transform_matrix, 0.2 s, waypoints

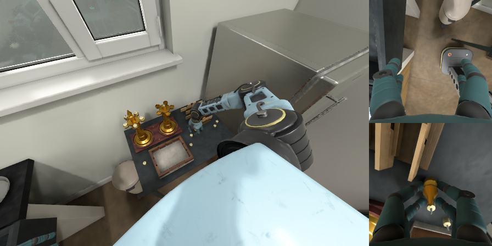R 390 -412 20, 0 0 -100, -99 -14 0, 23, tips 19 -19 132, 19 20 132, -19 18 131, -19 -18 131. L 338 393 210, 0 0 -100, 0 -100 0, 112, tips 19 66 131, 19 -66 131, -19 -66 131, -19 66 131. Base. Head -43 55. Camera 105 -49 765, 42 -39 -82, -68 -73 0
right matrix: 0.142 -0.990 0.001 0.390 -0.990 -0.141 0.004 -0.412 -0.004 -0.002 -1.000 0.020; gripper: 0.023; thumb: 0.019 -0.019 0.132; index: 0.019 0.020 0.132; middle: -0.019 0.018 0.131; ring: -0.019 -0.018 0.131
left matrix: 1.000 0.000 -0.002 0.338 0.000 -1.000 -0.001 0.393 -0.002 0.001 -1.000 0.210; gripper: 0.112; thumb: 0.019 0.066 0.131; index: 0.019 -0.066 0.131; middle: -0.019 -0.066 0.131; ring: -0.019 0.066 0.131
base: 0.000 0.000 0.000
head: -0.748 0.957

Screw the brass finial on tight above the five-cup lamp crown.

right matrix: 0.142 -0.990 0.002 0.391 -0.990 -0.142 0.004 -0.412 -0.004 -0.002 -1.000 0.019; gripper: 0.005; thumb: 0.019 -0.001 0.123; index: 0.019 -0.009 0.117; middle: -0.019 -0.008 0.117; ring: -0.019 0.008 0.117
left matrix: 1.000 0.000 -0.001 0.338 0.000 -1.000 -0.001 0.393 -0.001 0.001 -1.000 0.210
